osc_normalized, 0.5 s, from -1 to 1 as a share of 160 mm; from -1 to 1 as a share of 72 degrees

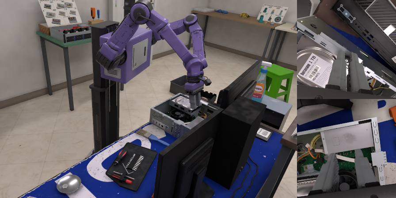R 529 -161 935, 25 -8 -97, -30 -95 0, 30. L 469 63 865, 0 0 -100, 99 16 0, 9. Base. Camera 706 -1216 1532, -33 81 -49, 91 42 7

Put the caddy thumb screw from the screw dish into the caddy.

[0.000, 0.000, 0.000, 0.000, 0.000, 0.000, 0.37, 0.000, 0.000, 0.000, 0.002, 0.000, -0.827, 0.87, 0.000, 0.000, 0.000]
